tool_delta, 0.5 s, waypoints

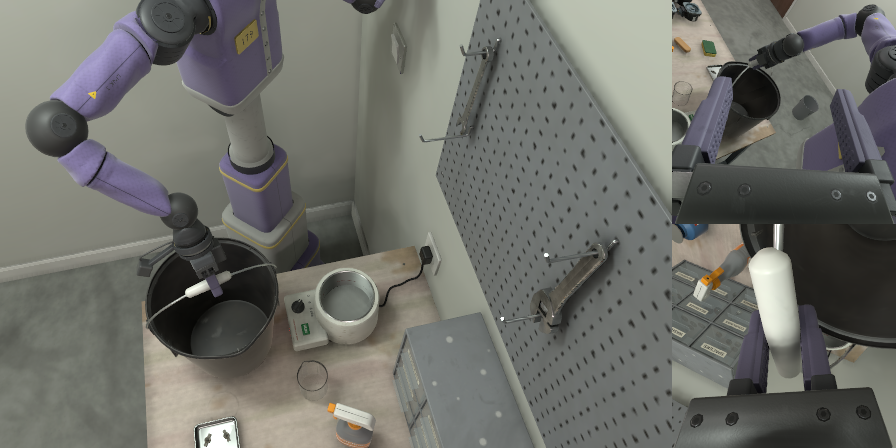R -235 932 438, 20 91 -36, -45 41 79, 19. L 42 566 824, -46 13 -88, -83 -42 38, 68. Camera 1321, 0 85 53, 100 0 0

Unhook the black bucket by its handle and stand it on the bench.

R500506510499501500481 L500500500500500500500
